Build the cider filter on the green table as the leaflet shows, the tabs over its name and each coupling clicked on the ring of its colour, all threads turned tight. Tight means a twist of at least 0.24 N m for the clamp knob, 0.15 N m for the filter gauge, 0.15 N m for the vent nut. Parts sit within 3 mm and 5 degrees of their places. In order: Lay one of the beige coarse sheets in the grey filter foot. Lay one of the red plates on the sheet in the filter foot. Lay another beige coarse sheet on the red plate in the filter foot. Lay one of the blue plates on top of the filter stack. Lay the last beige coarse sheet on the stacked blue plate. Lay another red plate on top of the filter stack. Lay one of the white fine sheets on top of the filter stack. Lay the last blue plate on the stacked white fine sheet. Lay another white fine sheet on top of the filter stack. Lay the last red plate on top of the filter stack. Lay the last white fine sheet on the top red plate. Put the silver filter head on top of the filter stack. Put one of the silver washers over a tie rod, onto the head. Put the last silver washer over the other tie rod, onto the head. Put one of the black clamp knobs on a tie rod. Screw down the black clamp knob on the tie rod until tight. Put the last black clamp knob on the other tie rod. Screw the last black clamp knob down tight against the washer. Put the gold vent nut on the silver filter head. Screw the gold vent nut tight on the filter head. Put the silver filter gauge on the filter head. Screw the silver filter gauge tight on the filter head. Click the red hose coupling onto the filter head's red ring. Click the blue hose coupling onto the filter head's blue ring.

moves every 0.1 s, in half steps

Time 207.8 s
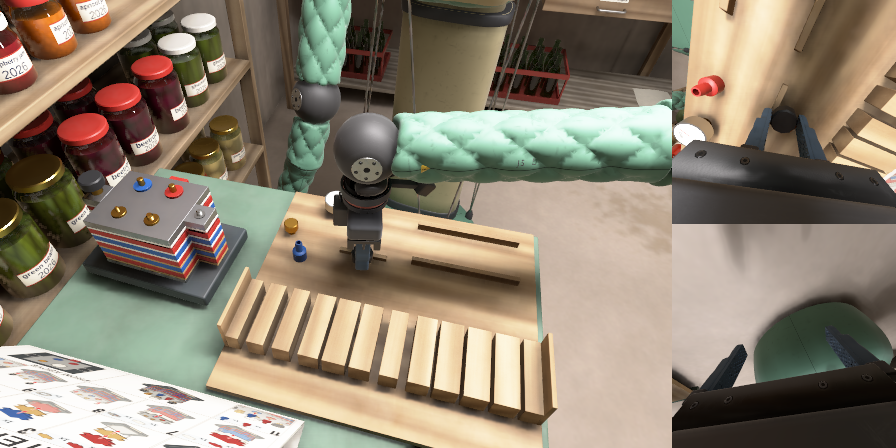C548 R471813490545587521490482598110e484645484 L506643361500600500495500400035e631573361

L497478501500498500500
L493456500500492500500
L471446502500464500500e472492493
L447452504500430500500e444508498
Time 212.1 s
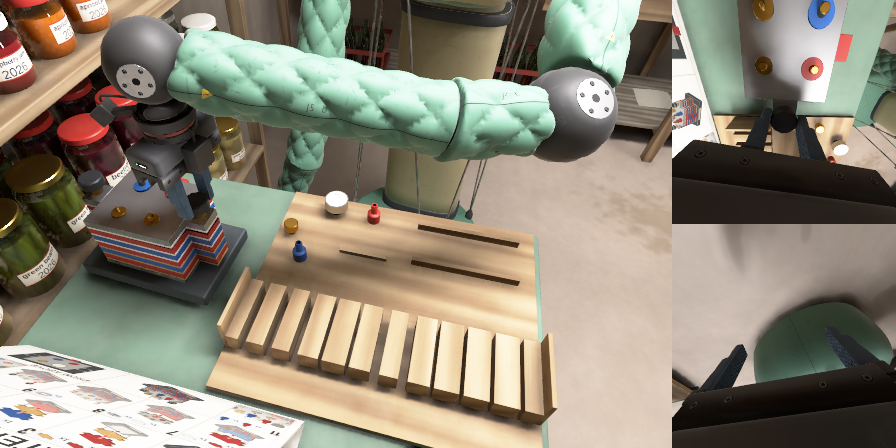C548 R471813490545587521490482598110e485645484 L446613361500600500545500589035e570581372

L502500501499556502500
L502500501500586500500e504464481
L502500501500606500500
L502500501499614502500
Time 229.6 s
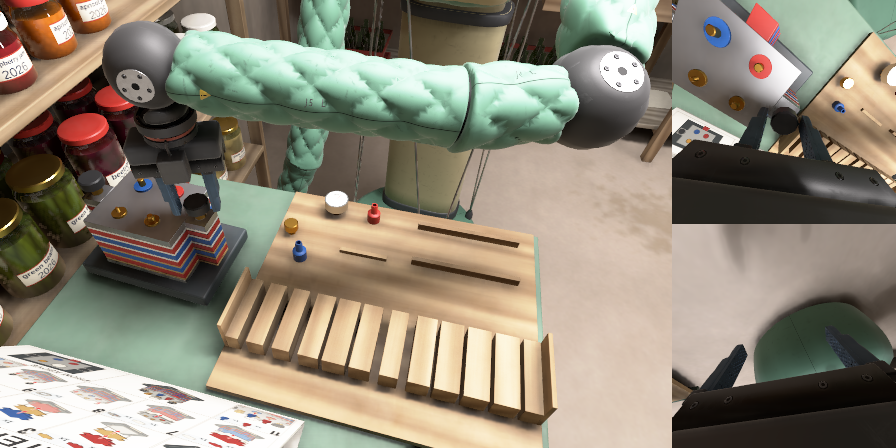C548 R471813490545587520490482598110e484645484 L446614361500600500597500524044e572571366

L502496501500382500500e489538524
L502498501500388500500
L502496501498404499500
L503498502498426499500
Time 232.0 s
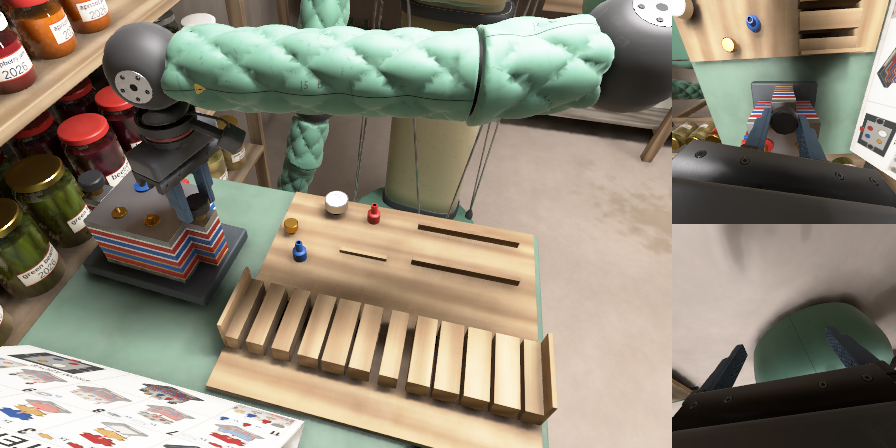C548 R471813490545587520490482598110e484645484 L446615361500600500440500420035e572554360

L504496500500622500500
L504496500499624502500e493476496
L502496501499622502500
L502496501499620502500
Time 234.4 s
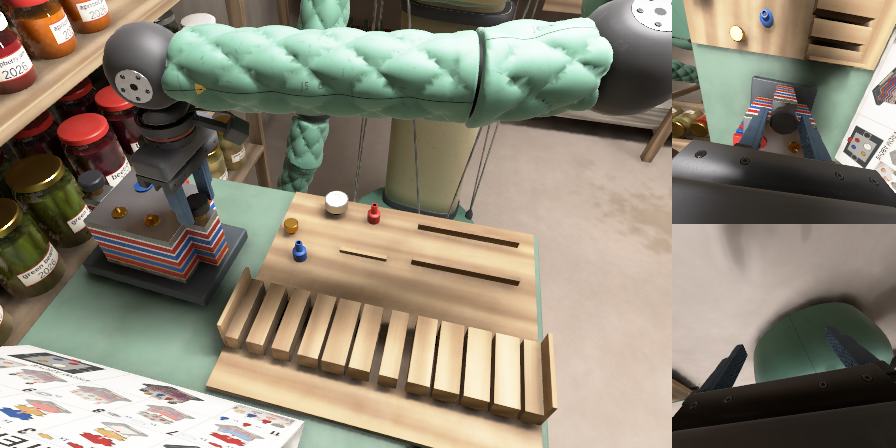C548 R471813490545587520490482598110e484645485 L446614361500600500474500403043e573555360

L503496502500386500500
L502496501500382500500
L502498501500382500500e492532514
L503498502500384500500
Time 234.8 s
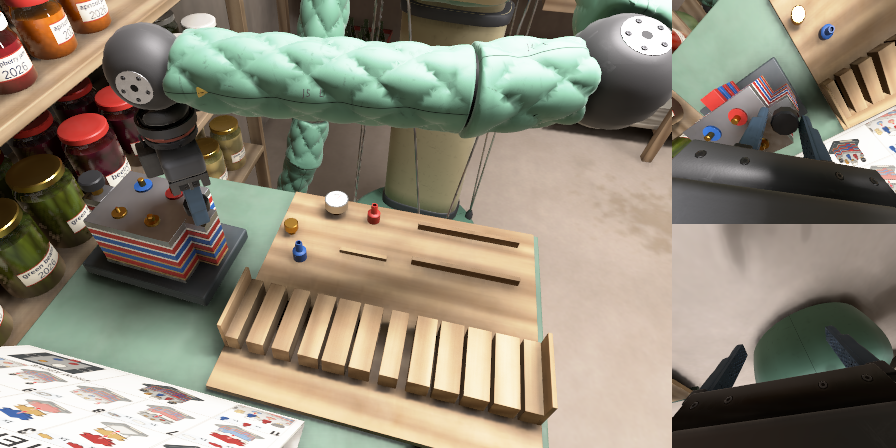C548 R471813490545587520490482598110e484645485 L446615361500600500553500415043e572561362

L503496502500384500500
L503498502500382500500e491534516
L502496501500384500500
L503496499500382500500
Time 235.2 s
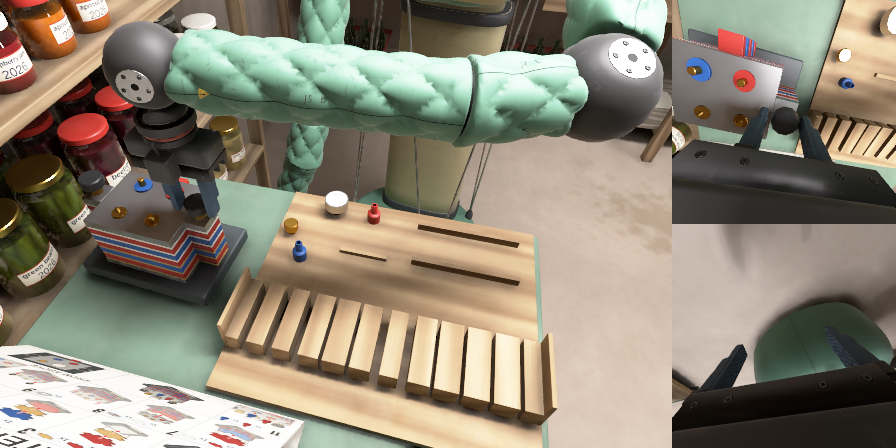C548 R471813490545587520490482598110e484645485 L446614361500600501598500481043e572567365

L503498502500382500500e489536519
L503498502498380499500
L502496501498382499500
L503498502500386500500e487538523
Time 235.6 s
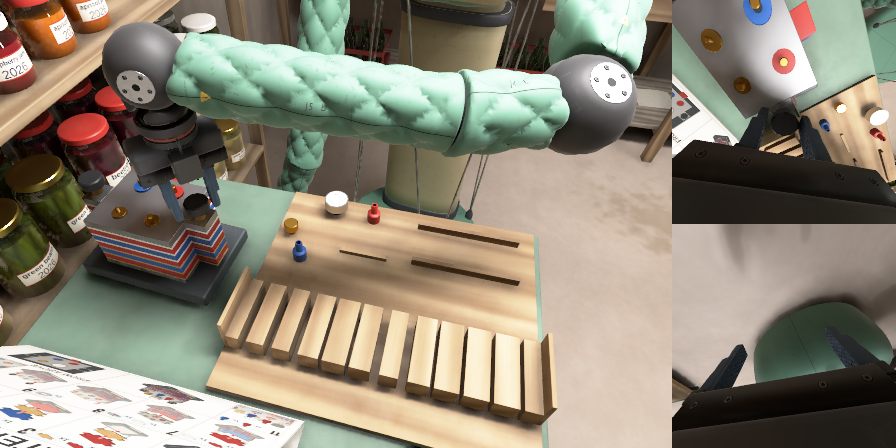C548 R471813490545587520490482598110e484645484 L446614361500600500580499560043e571575369

L503496502500404500500
L503498502499424502500
L502496501499458502500
L503498502500488500486
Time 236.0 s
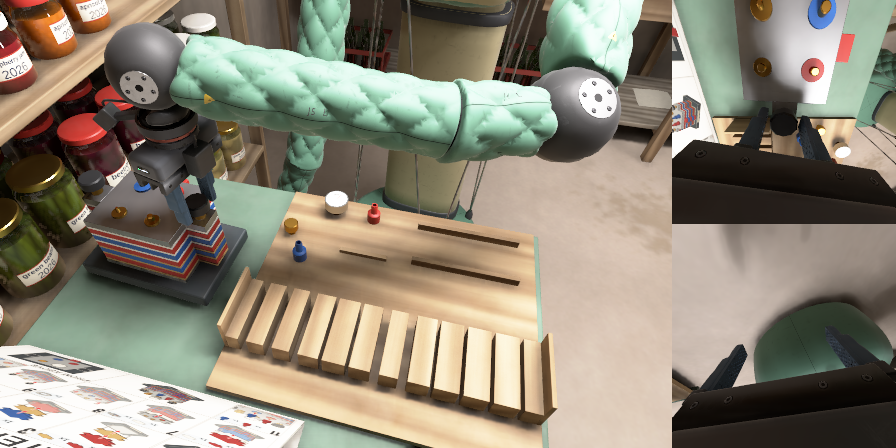C548 R471813490545587520490482598110e484645484 L446615361500600500545500589043e570581372

L502496501500524500500
L502496501500554500500e497474489
L503496499500584500500
L505496499498608499500
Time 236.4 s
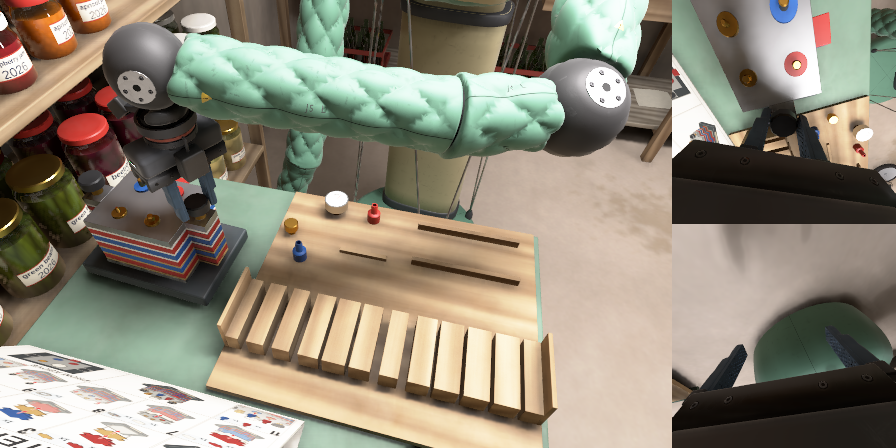C548 R471813490545587521490482598110e484645485 L446615361500600501578499563036e571577370

L504496498499618502500e501456478
L503496499500620500500
L503496499500624500500
L500496500499622502500
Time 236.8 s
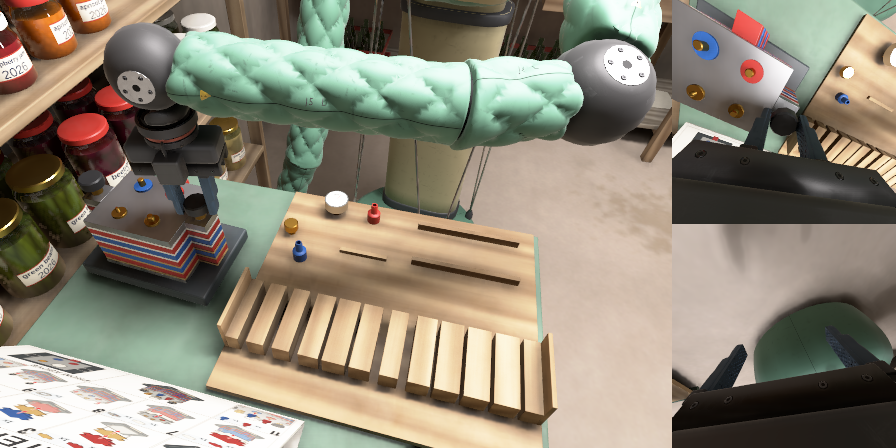C548 R471813490545587521490482598110e484645485 L446615360500600500599500486036e572569366

L502496501500624500500e497460485
L502496501500622500500
L502494501500624500500
L501496503500622500500e493470492
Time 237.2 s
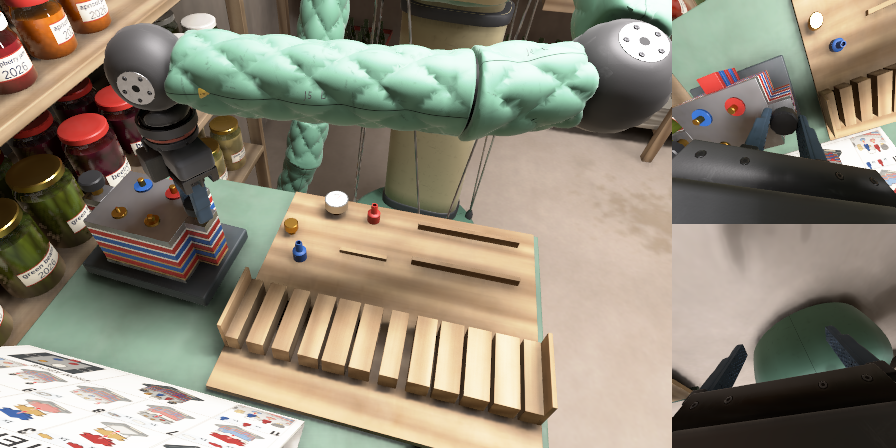C548 R471813490545587521490482598110e484645485 L446615360500600500556500417035e573562363

L502494504500622500500
L504496505500622500500
L503494502500622500500e491468492
L503496502498620499500
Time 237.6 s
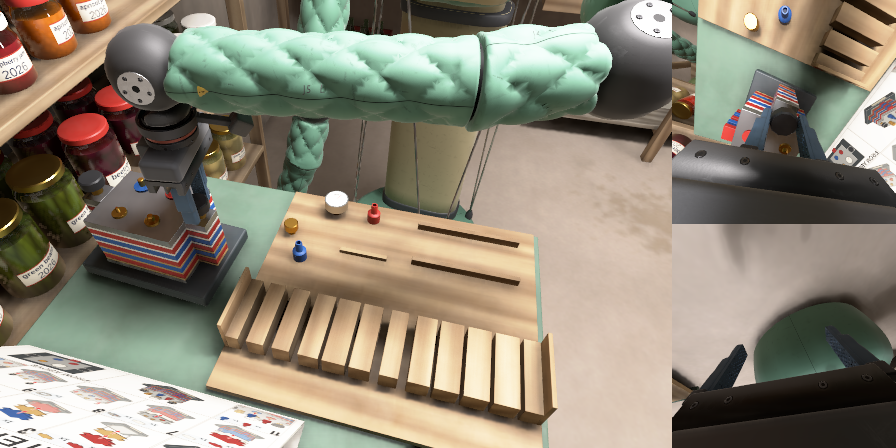C548 R471813490545587520490482598110e484645485 L446615361500600500478500402036e573556360

L502496501498622499500
L502496501500622500500
L503496502500622500500e490476497
L504496500499620502500
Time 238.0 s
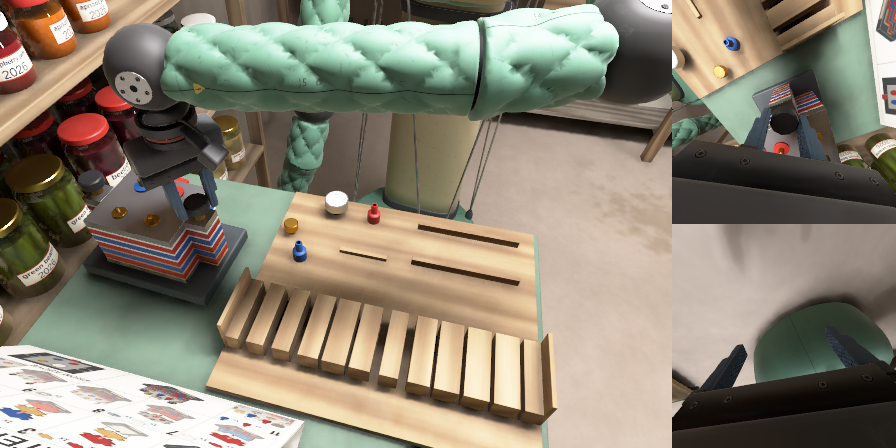C548 R471813490545587520490482598110e484645484 L446615361500600500413500450036e572551359

L503496499499624502500
L503496499500622500500e491482500
L502496501499622502504
L500496500499620502504
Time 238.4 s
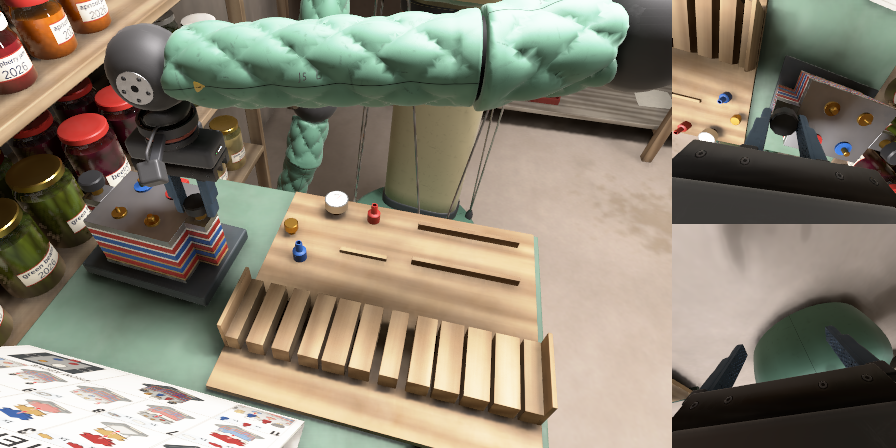C548 R471813490545587521490482598110e484645485 L446615361500600500405500531035e572546358

L502496501500602500500e488486500
L502496501499580502504
L501496503500546500504
L502496504500514500510
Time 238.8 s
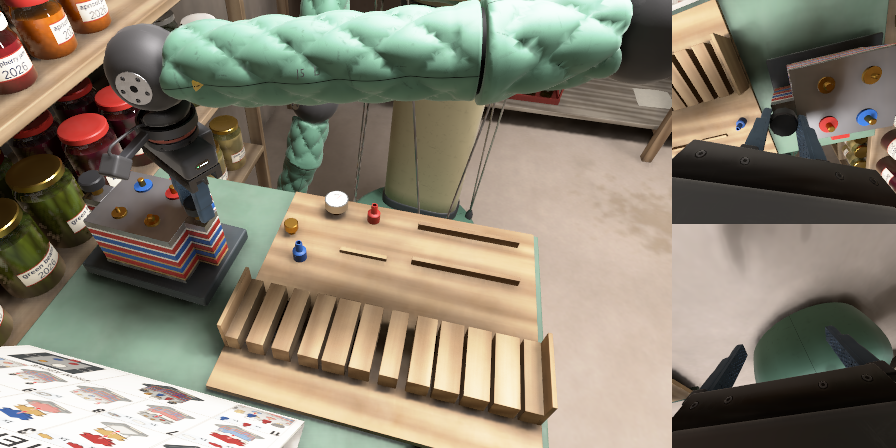C548 R471813490545587521490482598110e484645485 L446615360500600500428500569035e572544358

L501496503500470500508
L501496503500432500500
L503496502500406500500e494518506
L504496500499392502500
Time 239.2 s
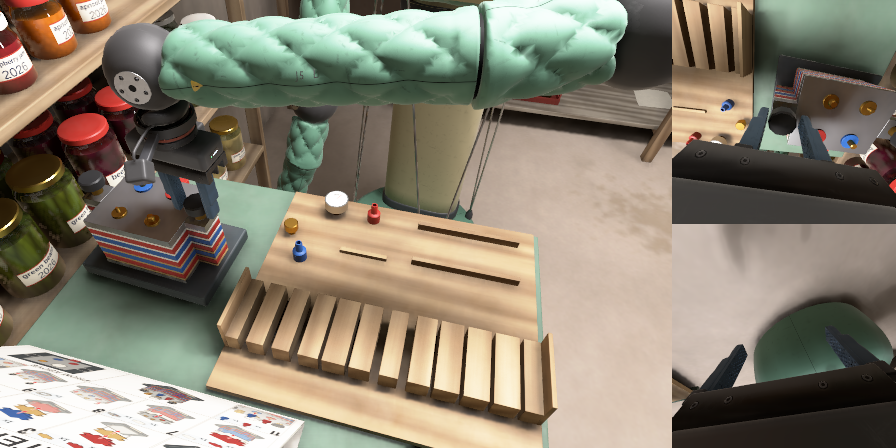C548 R471813490545587520490482598110e484645485 L446615361500600500403500526043e572546358

L504496500499384502500
L503498502500384500500e493524508
L503498502500384500500
L502496501500384500500
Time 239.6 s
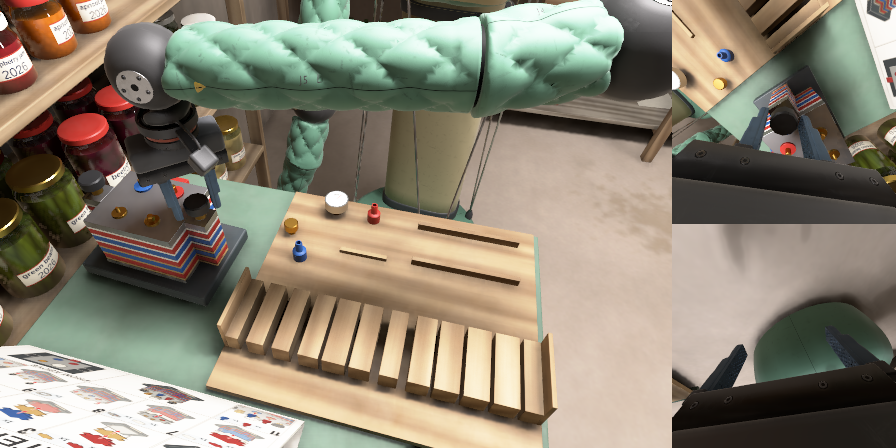C548 R471813490545587520490482598110e484645485 L446615361500600500415500447043e572549359

L502498501500392500500e492526509
L502498501500408500500
L502494501500444500500
L503496502500482500486
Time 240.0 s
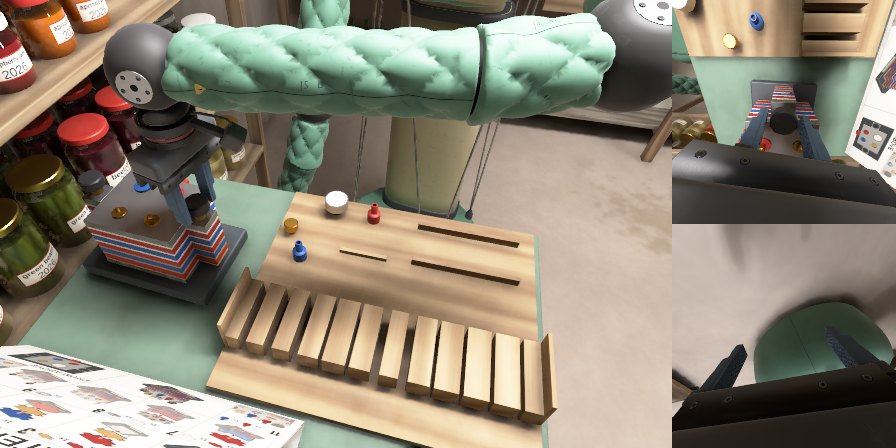C548 R471813490545587520490482598110e484645485 L446615361500600500455500411043e573553360

L503496502500524500500
L503498502500554500500
L502496501500570500500e491486500
L502496501500572500500
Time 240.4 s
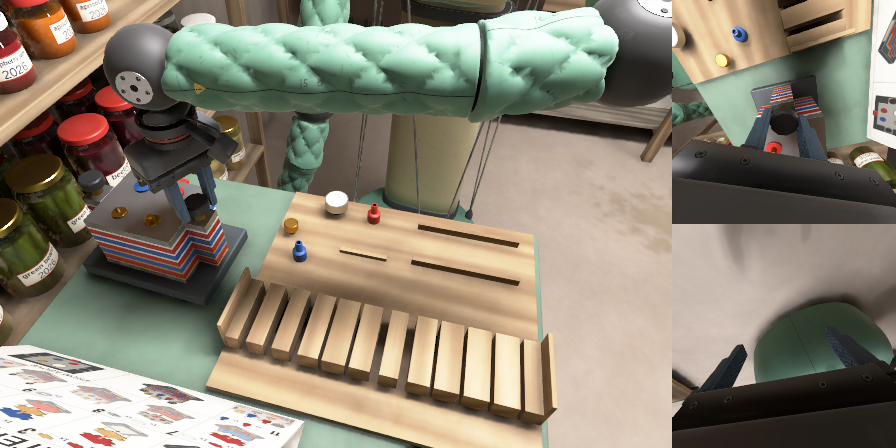C548 R471813490545587521490482598110e484645485 L446615361500600500427500432035e572552359

L502496501500570500500
L503496499500568500500
L503496499499568502500
L503496499499572502500e494486499
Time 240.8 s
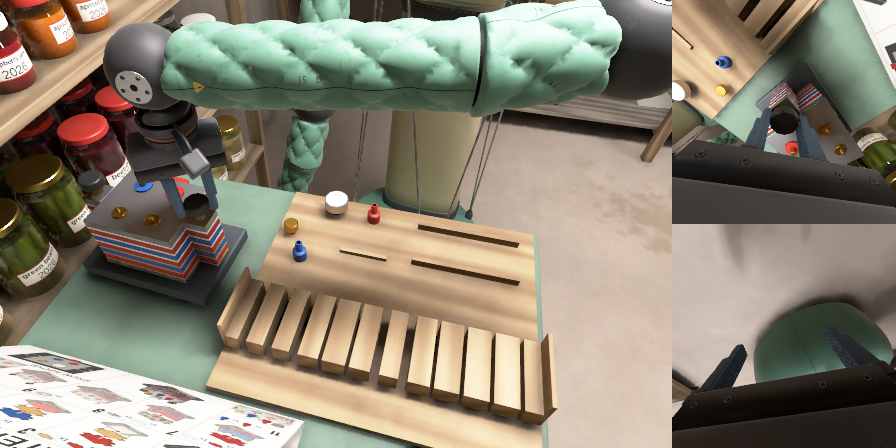C548 R471813490545587520490482598110e484645485 L446615361500600500404500473034e572550359

L503496499499570502500
L502496501499560502500
L502496501500542500500
hold
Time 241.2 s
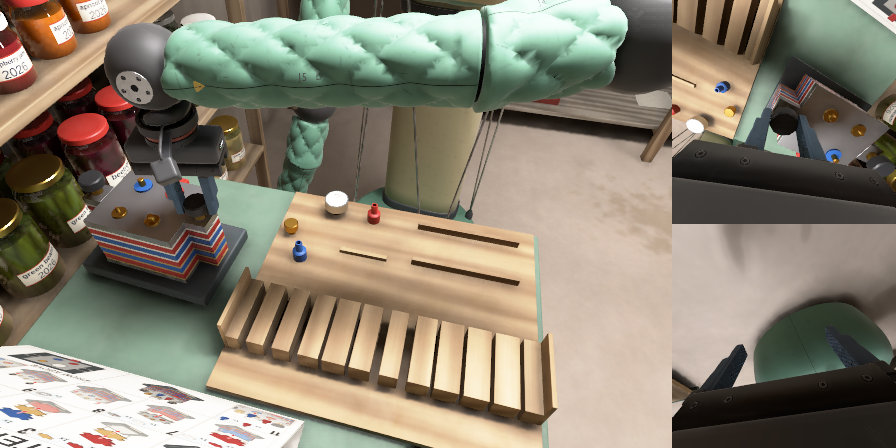C548 R471813490545587521490482598110e484645485 L446615361500600500400500505035e572547358

hold
hold
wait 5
L500496500499504502510
L500496500499504502509
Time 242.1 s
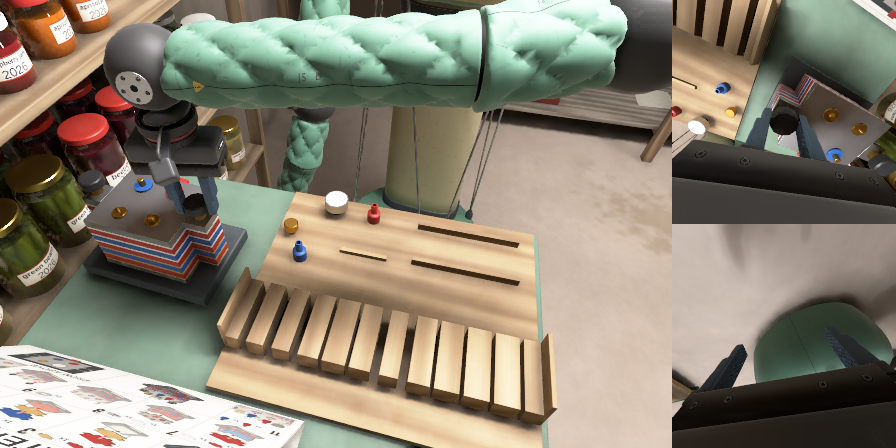C548 R471813490545587520490482598110e484645485 L446615361500600500400500506035e572547358

hold
hold
L503482502500498500500
L505454503500494500500
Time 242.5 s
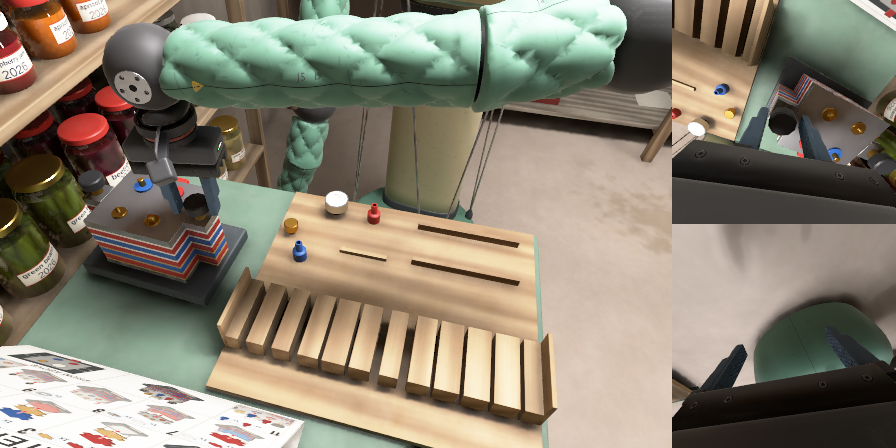C548 R471813490545587521490482598110e484645485 L446614361500600500400500506044e572547358

L509430505500474500500
L516422509500446500500e507472492
L531454518500422500500e518492492
L552508530500406500500e541526493
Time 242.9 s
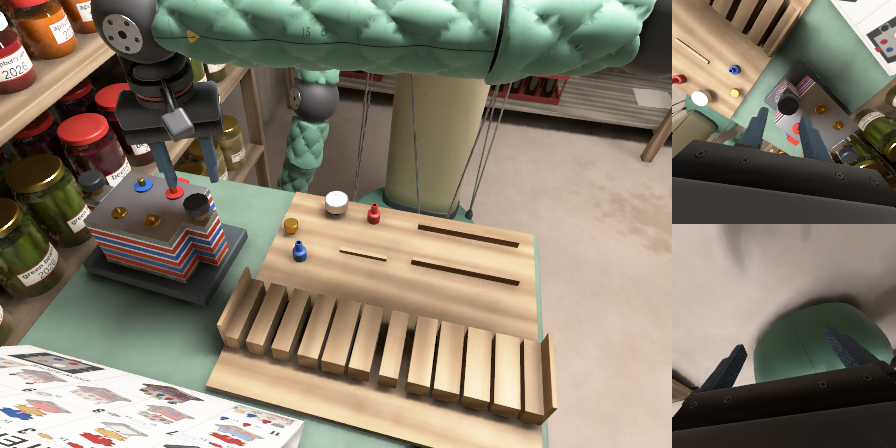C548 R471813490545587520490482598110e484645485 L449601362500600500404500473044e575541356

L568558539500398500496e554560499
L574572540500396500500e559570501
L573572542502394501500e559572506
L572572543503394499500
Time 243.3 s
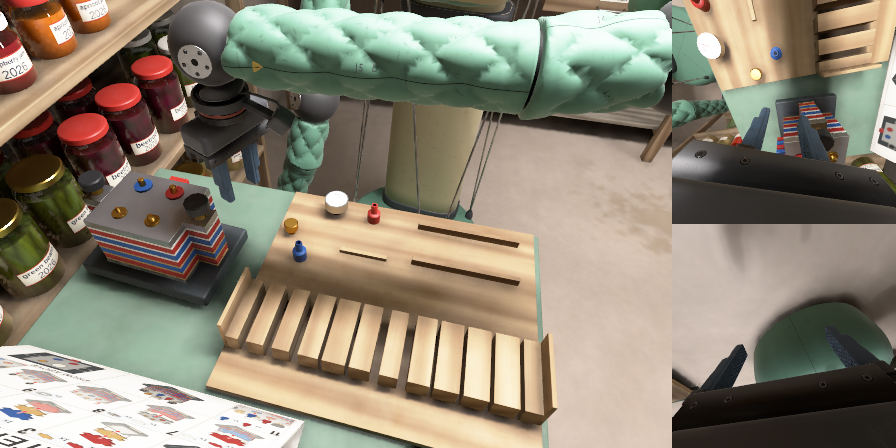C548 R471813489545587520490482598110e484645485 L463615370499600500446499416040e588554356

L570574542501396498500
L562574537500408500500
L549570528500430500500
L528562516500460500500
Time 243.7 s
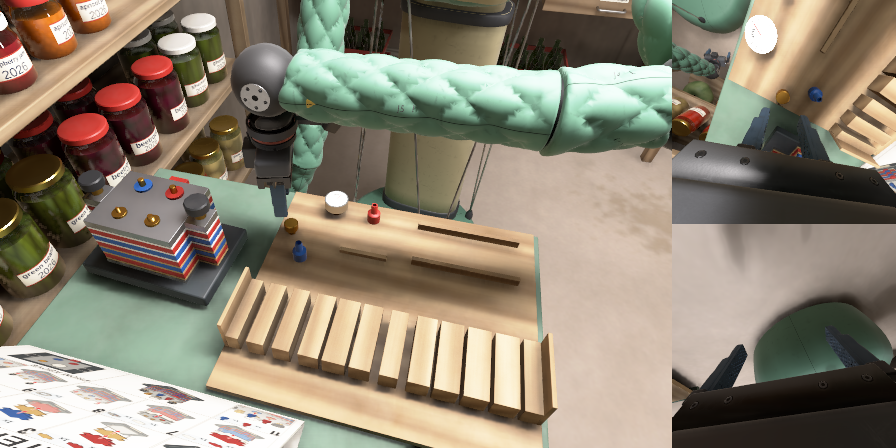C548 R471813490545587520490482598110e484645485 L475630377500600500508500400040e599569359

L511548509500482500500e503528511
L503524502500494500500
hold
hold
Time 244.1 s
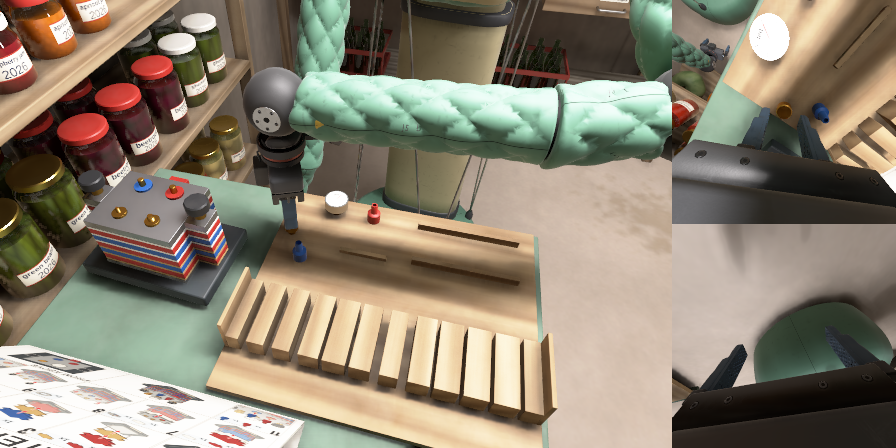C548 R471813490545587520490482598110e484645485 L476637378500600500516500401040e601572360

hold
L501512503
L501528503
L502536504
L502530501
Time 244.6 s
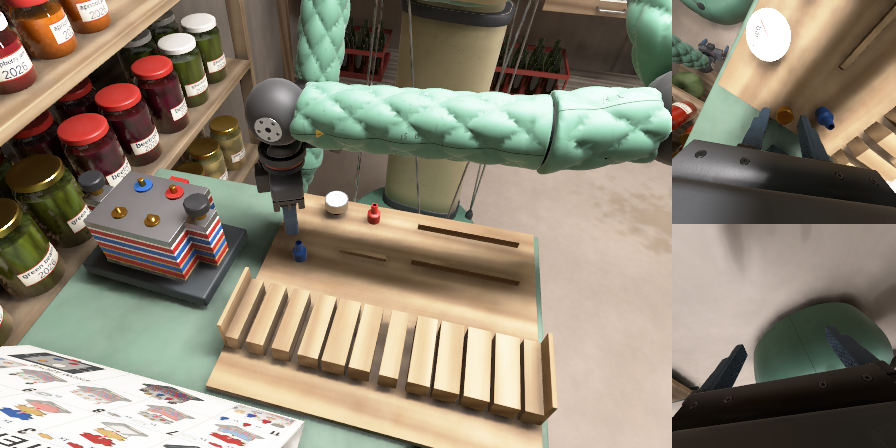C548 R471813490545587521490482598110e484645485 L476642379500600500516500401040e601574362

L502516501
L502504501500500500475
hold
hold
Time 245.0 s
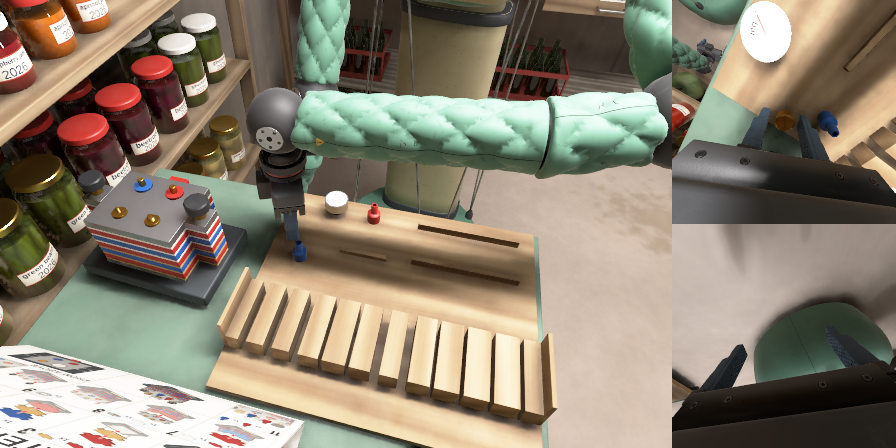C548 R471813490545587520490482598110e484645485 L476644378500600500516500401038e600576362

hold
hold
hold
L501492503500498500500
L501468503500488500500
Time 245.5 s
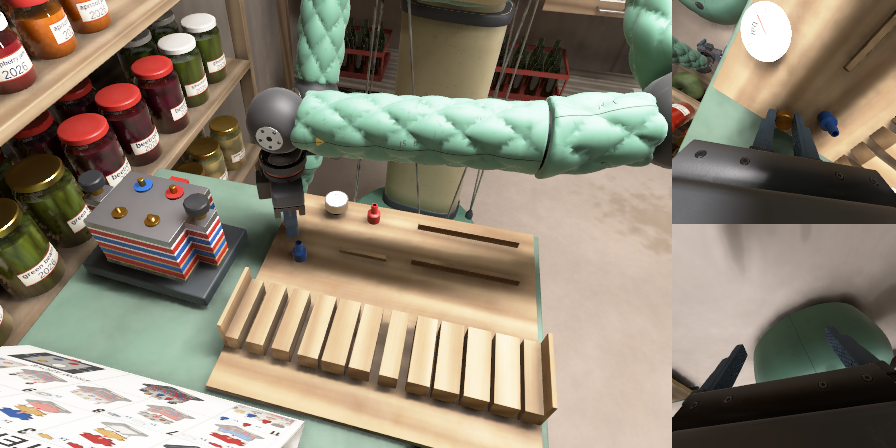C548 R471813490545587521490482598110e484645485 L476644378500600500516500401023e600576362

L502440501500474500500
L502406501500452500500e499476490
L499382502500432500500e493472489
L484370496500414500500e477476492
